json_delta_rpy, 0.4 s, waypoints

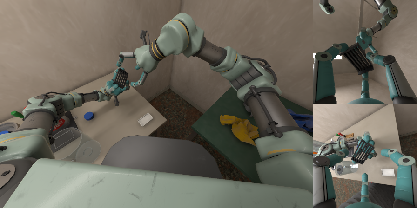R 458 154 1166, 16 73 -67, 11 -68 -72, 87, tips 0 -52 146, 45 26 146, -45 26 146. L 464 199 1107, -16 -72 67, 11 -69 -71, 63, tips 0 12 146, 48 -25 147, -46 -25 147. Base. Camera 100 9 1444, 58 6 -81, 10 -100 0

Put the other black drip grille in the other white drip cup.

{"right": {"position": {"x": 1.8, "y": 39.4, "z": -44.0}, "rotation": {"roll": 1.0, "pitch": 0.2, "yaw": 0.9}, "thumb": {"thumb_x": 0.0, "thumb_y": -0.2, "thumb_z": 0.0}, "index": {"index_x": 0.4, "index_y": 0.1, "index_z": 0.0}, "middle": {"middle_x": -0.2, "middle_y": -0.3, "middle_z": 0.0}}, "left": {"position": {"x": -0.4, "y": 0.1, "z": 0.2}, "grip": 0.34, "thumb": {"thumb_x": 0.0, "thumb_y": -1.2, "thumb_z": -0.5}, "index": {"index_x": -8.8, "index_y": 1.9, "index_z": -0.2}, "middle": {"middle_x": 9.3, "middle_y": 1.8, "middle_z": -0.6}}}
